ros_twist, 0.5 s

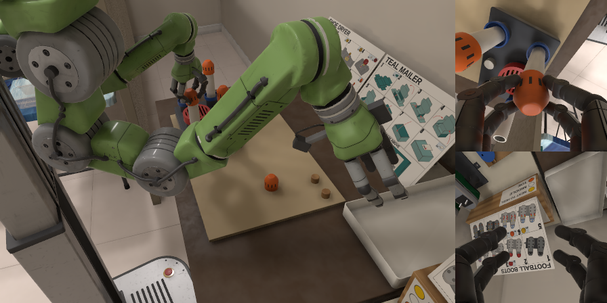R 447 -492 438, 44 -36 -82, 62 78 0, 60, tips 18 -38 147, 18 38 147, -18 38 147, -18 -38 147. L 391 213 254, 8 22 -97, -97 -19 -13, 25, tips 19 21 145, 18 -20 146, -18 -20 145, -18 20 145. Base. Camera 64 -731 839, 33 69 -65, 88 -47 -6

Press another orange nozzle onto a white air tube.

right_twist: {linear: {x: -0.001, y: 0.000, z: 0.000}, angular: {x: 0.00, y: 0.00, z: 0.00}}
right_gripper: {position: 0.060}
right_thumb: {thumb_x: 0.000, thumb_y: 0.000, thumb_z: 0.000}
right_index: {index_x: 0.000, index_y: 0.000, index_z: 0.000}
right_middle: {middle_x: 0.000, middle_y: 0.000, middle_z: 0.000}
right_ring: {ring_x: 0.000, ring_y: 0.000, ring_z: 0.000}
left_twist: {linear: {x: 0.001, y: 0.002, z: -0.012}, angular: {x: -0.04, y: 0.25, z: 0.00}}
left_gripper: {position: 0.010}
left_thumb: {thumb_x: 0.000, thumb_y: -0.003, thumb_z: -0.002}
left_index: {index_x: 0.002, index_y: 0.004, index_z: -0.004}
left_middle: {middle_x: 0.000, middle_y: 0.004, middle_z: -0.004}
left_ring: {ring_x: 0.000, ring_y: -0.004, ring_z: -0.004}
cmd_vel: {linear: {x: 0.000, y: 0.000}, angular: {z: 0.000}}
